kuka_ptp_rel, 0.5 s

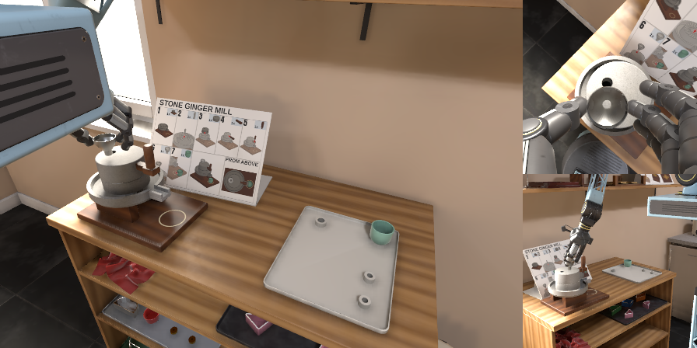R joints 12 66 45 128 46 -45 18, 577 270 255, 39 17 -91, 47 -88 4, 50, tips 0 -41 176, 30 48 178, 0 32 178, -30 47 178. Torso joints 907. Camera -44 -301 596, 83 20 -51, 24 -97 2

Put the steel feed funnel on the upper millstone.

PTP_REL {A1 -0.69, A2 0.13, A3 -0.34, A4 -1.62, A5 0.84, A6 0.94, A7 -0.85}
GRIP(35.5)
